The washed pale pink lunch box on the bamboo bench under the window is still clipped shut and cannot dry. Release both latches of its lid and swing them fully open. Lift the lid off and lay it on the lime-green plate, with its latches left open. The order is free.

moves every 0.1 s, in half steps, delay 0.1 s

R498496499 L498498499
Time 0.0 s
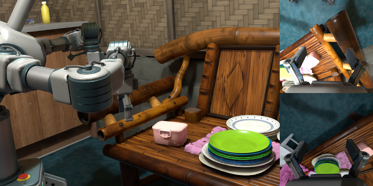C515 R479590511500600500476500597096e465546433 L444577595500600500478500597096e416538668

B503503503
B511509511
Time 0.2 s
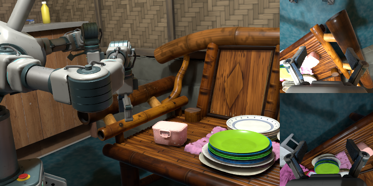C515 R479590511500600500476500597096e464546433 L444577595500600500478500597096e416538668

R500498504 L500498504 B522518521
B532527530
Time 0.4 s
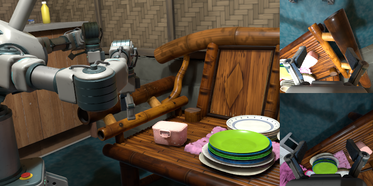C515 R482590516500600501474499597096e467545436 L445577599500600501475499597096e415538671

B539534537
B543538542
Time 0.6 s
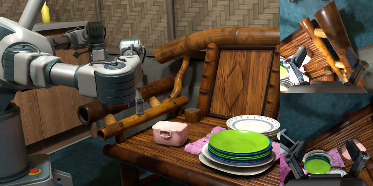C515 R489591532500600501469499595096e477546449 L448577613500600501470499596096e413538681

B545538544
B543536542
